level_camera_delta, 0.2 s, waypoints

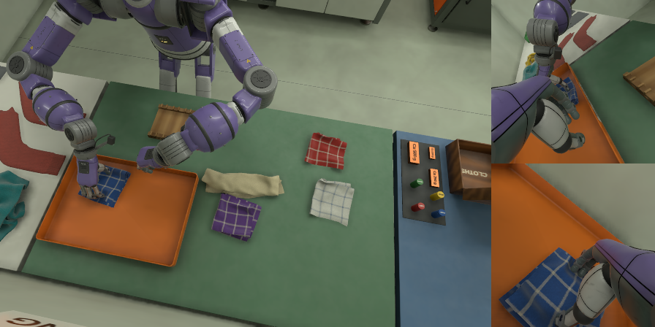R -490 949 306, 0 100 0, -12 0 -99, 70, tips 15 4 124, 21 89 126, 4 89 125, -12 90 122. L -267 838 336, 0 100 0, 98 0 -19, 23, tips 15 -27 124, 21 -66 126, 4 -66 125, -13 -66 121. Base. Camera 971, 2 93 38, 100 -2 0

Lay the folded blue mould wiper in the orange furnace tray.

R497502496500500500499t500500500i500500500m500500500r500499500 L500500500500500500501t500500501i500500500m500500500r500500500 B500500500
